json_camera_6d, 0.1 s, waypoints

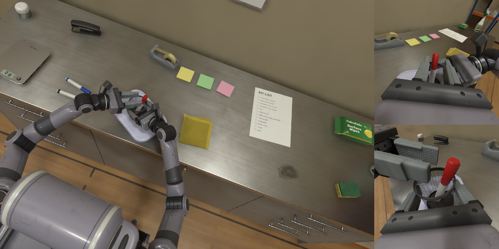R -215 -76 1137, -64 -54 54, 76 -51 40, 79. L -209 -106 1078, 85 -13 52, 36 86 -37, 36. Camera 1089, 16 -43 -89
{"right": {"position": [-0.215, -0.076, 1.137], "rotation": [-0.063, -0.666, -0.744, 0.762, -0.514, 0.395], "gripper": 0.079}, "left": {"position": [-0.209, -0.106, 1.078], "rotation": [0.396, -0.499, -0.771, 0.355, 0.857, -0.373], "gripper": 0.036}}

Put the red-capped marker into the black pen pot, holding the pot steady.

{"right": {"position": [-0.216, -0.076, 1.138], "rotation": [-0.067, -0.669, -0.740, 0.762, -0.514, 0.395], "gripper": 0.094}, "left": {"position": [-0.252, -0.106, 1.035], "rotation": [0.395, -0.500, -0.771, 0.356, 0.857, -0.373], "gripper": 0.036}}
